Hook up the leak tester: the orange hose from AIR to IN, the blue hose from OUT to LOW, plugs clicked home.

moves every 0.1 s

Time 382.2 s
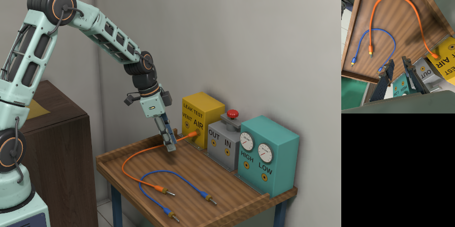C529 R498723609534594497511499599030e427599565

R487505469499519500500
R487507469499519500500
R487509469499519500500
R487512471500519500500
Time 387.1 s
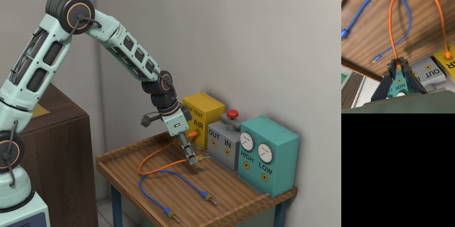C529 R516729599536593510474499597015e441601555

R522508513501482499500
R521509514500482499500
R519509512500484499500
R515509510501487499500
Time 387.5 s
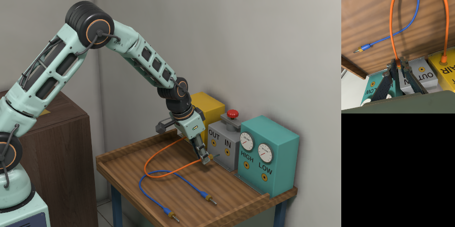C529 R525733604533592519451500587015e452607550

R511507507501490499500
R507505505501493500500
R504503503500495500500
R502503501500497500500
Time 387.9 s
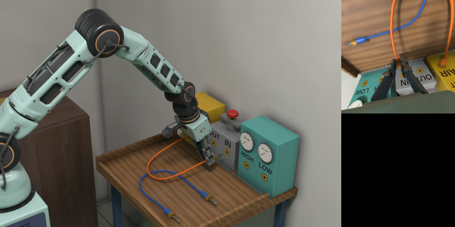C529 R528735606532592522443500582015e458611546

hold
hold
hold
R504499503
R508498506
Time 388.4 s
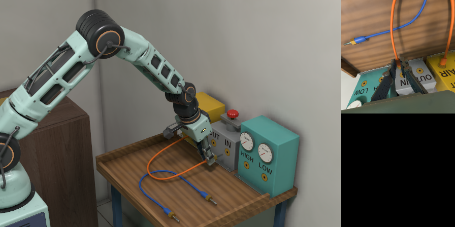C529 R529735607532592523442500582015e459612546

R509499506
R507500505
R506500504
R505500504
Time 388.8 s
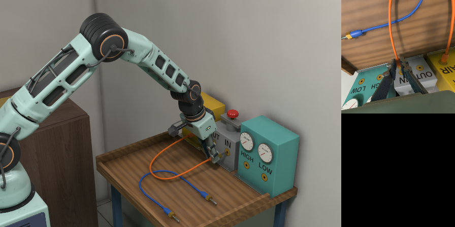C529 R532734609532592523442500582015e461614547

R505500504
R505500504
hold
hold
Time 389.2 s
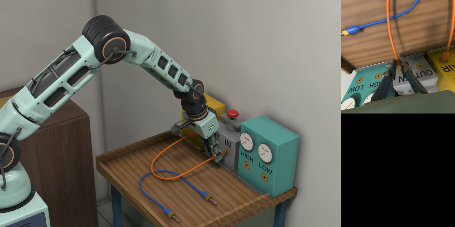C529 R534735611532592523442500582015e462616547

hold
R505500503
R510500507
R513500510
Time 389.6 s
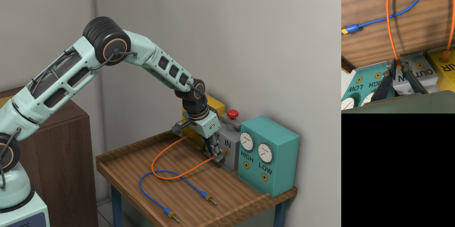C529 R535734611531592522442500582014e463617548

R516500511
R518498513e508512502
R521498515e507512502
R522498516e505510504
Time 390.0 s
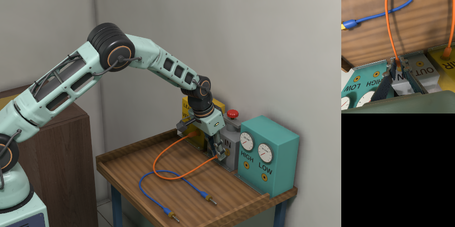C529 R538734613529594521442500582015e465621548

R520498514e504507504
Re502505503
hold
hold
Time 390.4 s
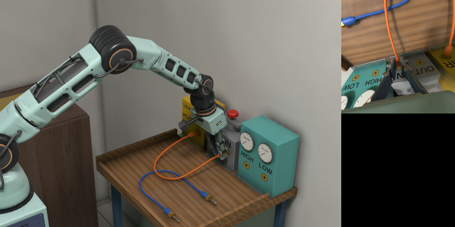C529 R539734614528594520442500582015e466623549

hold
R513498509
R508499506
R504499503503500496500
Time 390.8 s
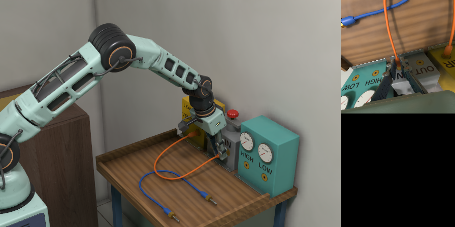C529 R539735614530593521442500582014e465621549

R501499501
R500499500
R498499499
hold
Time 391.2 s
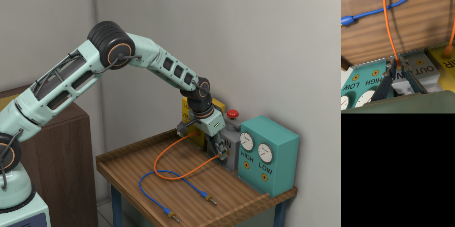C529 R539735614532592522442500582014e464620549

hold
R499499500500500500515
R500499500
hold
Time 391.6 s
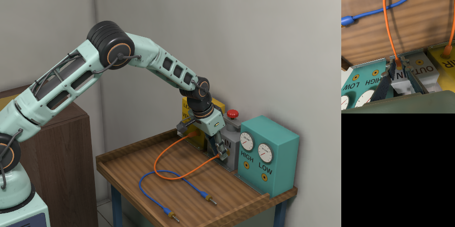C529 R539734614532592522442500582026e464620549

hold
hold
hold
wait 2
R498494498
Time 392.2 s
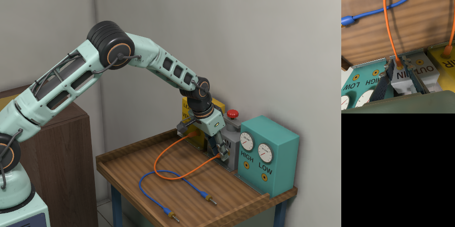C529 R539734614532592522442500582030e464620548

R494488495500501500500
R490484489500505500500
R486484484500510500500
R483486481500515501500
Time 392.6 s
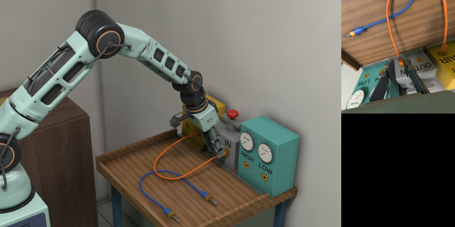C529 R534727608534592519452500587030e458612547

R483488478500518501500
R483491477500519501500
R482493477500519501500
R482495477499519501500
